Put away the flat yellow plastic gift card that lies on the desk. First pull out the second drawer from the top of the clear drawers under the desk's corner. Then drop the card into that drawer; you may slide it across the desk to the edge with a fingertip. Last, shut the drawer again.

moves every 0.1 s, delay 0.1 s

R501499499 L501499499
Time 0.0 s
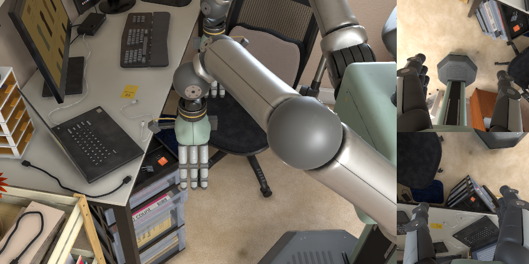C546 R506692491499600500503500400126t500425645i523574647m500574647r477574647e570615528 L493690406501600499497501600126t500576645i523426647m500426647r477426647e532605343

R499499500501499501500t500503500i500496500m500496500r500496500 L501501499501500501500t500496500i500504500m500504500r500504500
R497500502501498502500t500507500i500493500m500493500r500493500 L500503500503499502500t500493500i500507500m500507500r500507500
R492500504502495504500t500510500i500491500m500491500r500491500 L499507501506499503500t500490500i500510500m500510500r500510500
R485500507503492507500t500510500i500490500m500490500r500490500 L498512501509498505500t500489500i500510500m500510500r500510500
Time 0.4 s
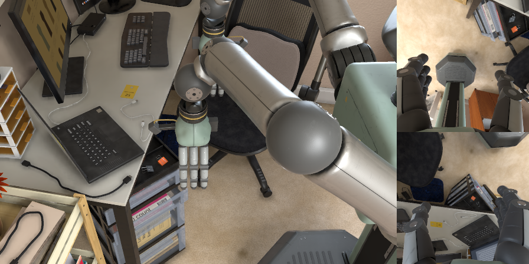C546 R504692493496600502507502400117t500431646i523566647m500566647r477566647e570615528 L492692406498600504496496600117t500569645i523434647m500434647r477434647e531606339

R480501510505489510500t500509499i500490499m500490499r500490499 L497516502512497508500t500491500i500510500m500510500r500510500
R477502512506487512500t500507499i500489499m500489499r500489499e499514509 L496519503515496509500t500493500i500510500m500510500r500510500
R475502513506486512500t500506500i500490500m500490500r500490500e497523513 L495521504516496510500t500494500i500511500m500511500r500511500
R474502514506486512500t500506500i500495500m500495500r500495500e498526514 L495522504516496510500t500494500i500511500m500511500r500511500
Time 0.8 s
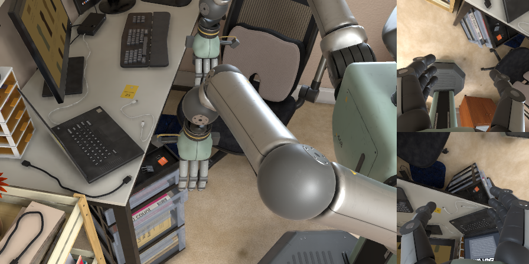C546 R494693498480598507524512404095t500441645i523553646m500553646r477553646e570621532 L490700408485596523493476597095t500559646i523446647m500446647r477446647e527614323

R474502515506486513500t500507500i500495500m500495500r500495500e500525512 L496522504516497510500t500493500i500511500m500511500r500511500
R475502514506486513500t500509500e501527512 L496520504516497510500t500492499i500511500m500511500r500511500
R475502513506486512500t500504500i500495500m500495500r500495500e501529512 L496521504516496510500t500491499i500511500m500511500r500511500
R474502514506486513500t500498499i500499500m500499500r500499500e504528511 L495523504516496510500t500491500i500512500m500512500r500512500
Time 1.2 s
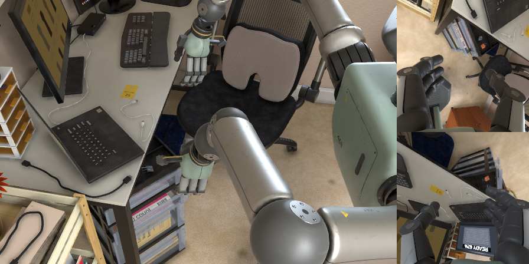C546 R482695505461592509540526412083t500448645i523548646m500548646r477548646e570633537 L488710411470585544493452588074t500551645i523460647m500460647r477460647e524627310

R474502514506487513500t500500499e507527511 L495522504516496510500t500490500i500512500m500512500r500512500
R474502514506486512500t500501500i500499500m500499500r500499500e506526509 L495522503516496510500t500490500i500512500m500512500r500512500
R473502514506486510500t500512500i500495500m500495500r500495500e504522507 L495522504516497510500t500490500i500512500m500512500r500512500
R471502516508486510500t500503500i500501500m500501500r500501500e503518505 L494525505517496509500t500490500i500511500m500511500r500511500
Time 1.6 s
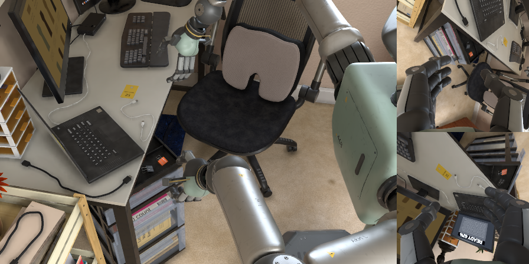C546 R469696512445583507552541425080t500449645i523546646m500546646r477546646e573644541 L485720414456567560497432573049t500541645i523474647m500474647r477474647e523644300

R470502517509487509500t500501500i500502500m500502500r500502500e498514502 L493527505517496507500t500489500i500506500m500506500r500506500
R468502517510486508500e496512501 L493531505517496506500t500488500i500504500m500504500r500504500
R466503518510486507500e492507499 L491533507517496505500t500488500
R464503519511486507500 L490537508517495504500
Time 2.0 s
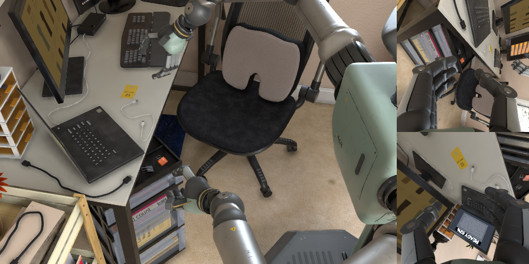C546 R455697520435575506560557444080t500451645i523548646m500548646r477548646e571648541 L481732417447547571499416554030t500528645i523481647m500481647r477481647e524668295

R463502519513486506500 L490540509518496503500t500493498i500504499m500504499r500505499
R463502519513487505500 L490542511519496501500t500498500i500501500m500501500r500501500
R462502519514487505500 L489545511519496500500t500496500
R462503519514487504500 L488545513519496499500t500494498i500502499m500502499r500502499e509554530
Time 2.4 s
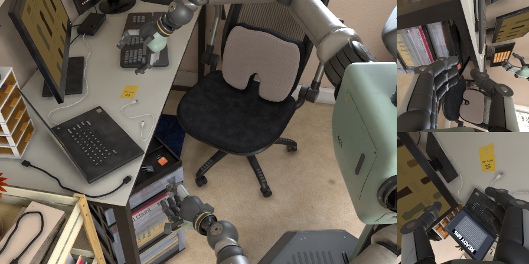C546 R438699530428569507564570469080t500451645i523548646m500548646r477548646e564647539 L476750422442527577496405531022t500523645i523482647m500482647r477483647e528694301

R464502519513487504500 L489545513518497500500t500497500i500499500m500499500r500499500
R468501516511488504500 L490543513516498501500t500499500
R477501511508492503500 L491539511513498502500
R485499507506495502500 L493536510510499503500
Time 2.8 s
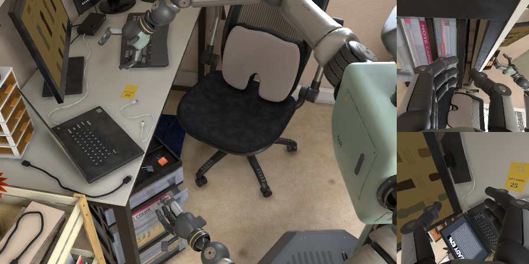C546 R424701537424565506565576492080t500451645i523548646m500548646r477548646e555645534 L471769427439508579496400507020t500520644i523482647m500482647r477482647e534715316

R493498503503497501500 L495528507507500504500r500499500
R499499500501499501500 L498518504504500503500
L499509502
hold
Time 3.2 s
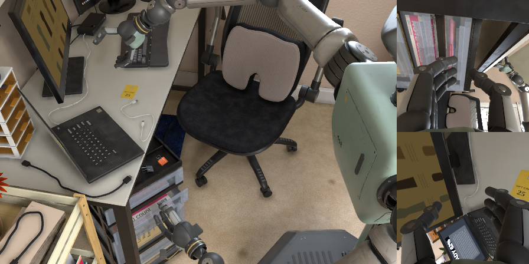C546 R422701538423564506564577496080t500451645i523548646m500548646r477548646e553646534 L470778430438500579500400500020t500520645i523482647m500482647r477482647e540725327

hold
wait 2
L501499500
R501497499 L501498499501500501500
R502497499
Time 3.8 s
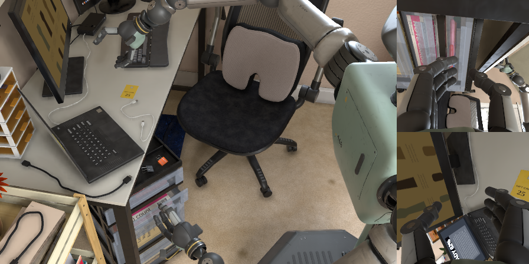C546 R422700538423564506564577495080t500451645i523548646m500548646r477548646e553645534 L470778430438500579500400500020t500520645i523482647m500482647r477481647e540725327

L501498500500500500500
hold
R501498499
hold
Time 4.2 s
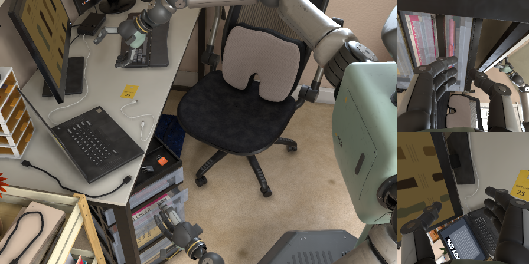C546 R422700538423564506564577495080t500451645i523548646m500548646r477548646e553645534 L470778430438500579500400500020t500520645i523482647m500482647r477481647e540725327

R501501499 L501502499
R501507499e497511499 L501508499e499508502
R501516499e497520499 L501516500e498517502
R501522499e497523499 L500522499e500523502
R501526499e497524499 L500526499e503525505
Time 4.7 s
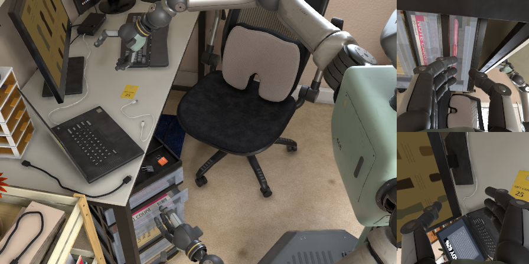C546 R422704538423564506564577495080t500451645i523548646m500548646r477548646e553650534 L470782430438500579500400500020t500520645i523482647m500482647r477481647e540728328

R501521499e497522499 L500522499e502523504
R501519499e498521499 L501519500e500521502
R501516499e498519499 L501517500e500520501
R501518499e498520499 L501518499e500520501
